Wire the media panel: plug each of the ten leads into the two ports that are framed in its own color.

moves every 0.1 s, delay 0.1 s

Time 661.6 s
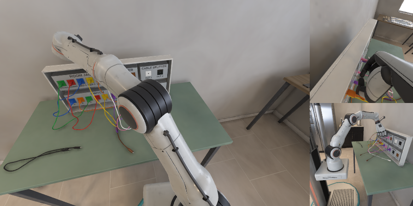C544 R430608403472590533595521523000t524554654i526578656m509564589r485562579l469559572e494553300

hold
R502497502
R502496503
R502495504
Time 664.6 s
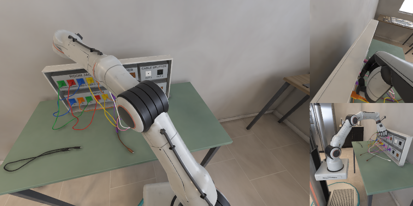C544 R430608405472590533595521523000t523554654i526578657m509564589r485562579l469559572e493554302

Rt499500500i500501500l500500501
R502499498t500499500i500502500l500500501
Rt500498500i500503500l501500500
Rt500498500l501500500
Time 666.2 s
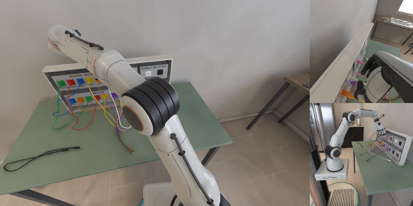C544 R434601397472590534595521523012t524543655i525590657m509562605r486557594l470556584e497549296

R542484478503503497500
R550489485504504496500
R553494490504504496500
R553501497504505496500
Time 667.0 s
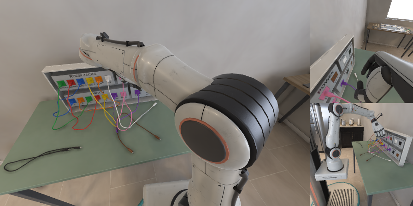C544 R477601391483587547598511514012t524543655i525590657m509562605r486557594l470555584e524534275

R541533509502505497500
R534539510502505498500
R529543510502505499500
R523543509502504498500
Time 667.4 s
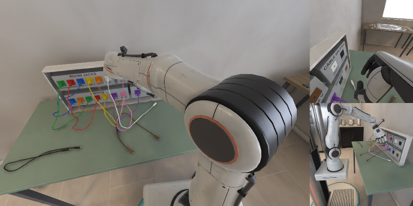C544 R490614395488586550599509509012t524543655i525590657m509562605r486557594l470555584e525533275

R520541508501504498500
R516534506501503499500
R514529505501503500500
R511523504
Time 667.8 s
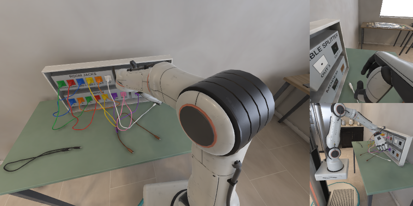C544 R499632399491585552600508504012t524543655i525590657m509562605r486557594l470555584e523535281

R509517503
R505508501500501499500
hold
hold
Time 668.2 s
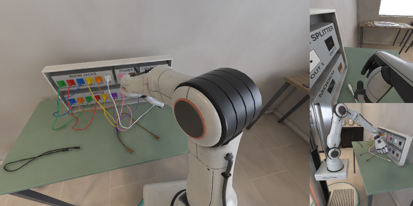C544 R501637400493585552600507502012t524543655i525590657m509562605r486557594l470555584e522536283

hold
R499509505501503500500
R497518511501506500500
R495526516501507499500
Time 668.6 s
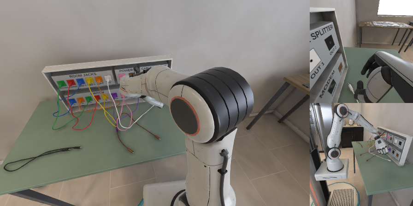C544 R500641403495585553600507498012t524543655i525590657m509562605r486557594l470555584e519538288

R495529519501508499500
R494531520501509499500
R495530518501509499500
R496528512501506500500
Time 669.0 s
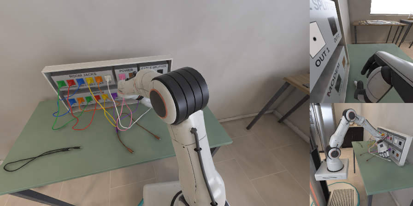C544 R498655411504584554599505484012t524543655i525590657m509562605r486557594l470555584e509547303

R499525506501503500500
R501521501
R501516500
R501509499
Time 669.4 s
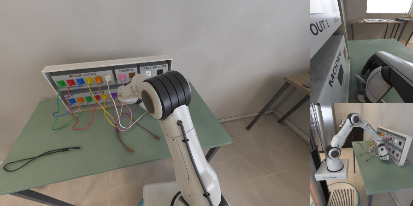C544 R498665413506584554598505481012t524543655i525590657m509562605r486557594l470555584e506552309

hold
hold
Rt500506500i500496501
hold
Ri500496501
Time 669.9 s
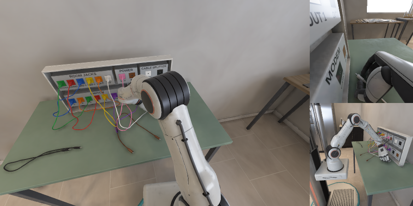C544 R498665413506584555598505482008t524545655i525589656m509562605r486557594l470555584e505552309

R500501499t500502500i500495500
Rt500502500i501495500
Rt500502500i501495500
Rt500503500i501495500
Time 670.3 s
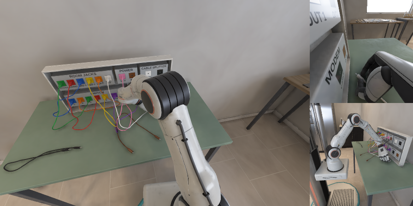C544 R498665413506584554598505482002t524549655i526583656m509561605r486557594l470555584e505552309

Rt500498500i500495500
Ri500495500
Rt500504498i500496498r500500499
Rt501507497m500500497r500500497l500501498
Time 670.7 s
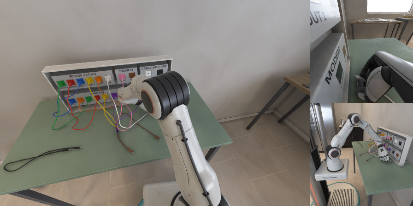C544 R498665413506584554598505482000t524548655i526578656m509561605r486557594l470555584e505552309

Rt500506498m500500496r500500496l500501497
Rt500504499
Ri501497499r500500498l501500498
R501498499t501504499i501496498m499500499r500501498
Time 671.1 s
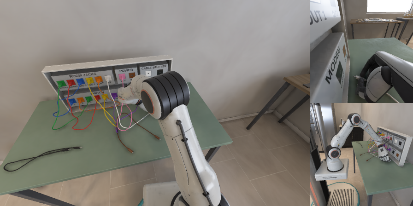C544 R498665413506584554598505482000t524551654i526578656m509562601r486557590l469556581e505552309

R501495498t501505498i501495498m499500498
R501491497t501506498r500501498l500500499
R502487496i501494497m500500498r500500498l500501498
R502484495t501508497i501493497m500501497r500501497l500501497
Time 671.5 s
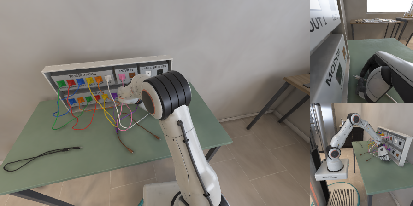C544 R498662412506584555598505482000t524552654i527578656m509562599r486558588l469556580e506550307

R502480495m500500496r500501497
R502477495t501508497i501492496m500500496r500501497l501501497
R502476496t501509496i501491495m500501496r500501497
R502478497t501510496r500501497l500501498
